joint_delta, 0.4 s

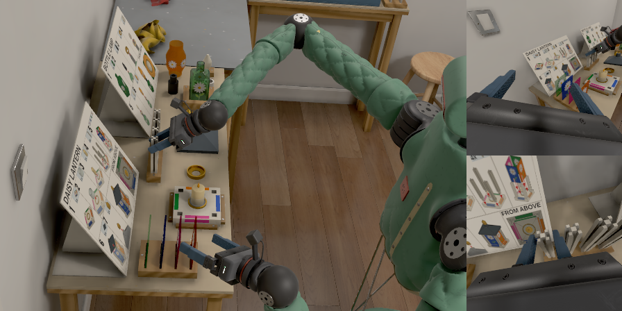R joints 102 60 -107 119 -143 60 79, 841 -305 892, 82 -2 -57, -3 -100 0, 34. L joints 29 29 2 131 -118 67 -29, 716 230 1037, 74 -67 -11, -64 -63 -43, 110. Torso joints 487. Camera 800 1238 2115, -10 -77 -63, -99 6 9

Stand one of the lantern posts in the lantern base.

R494501506499498500499466 L498500500500500498498500 T503
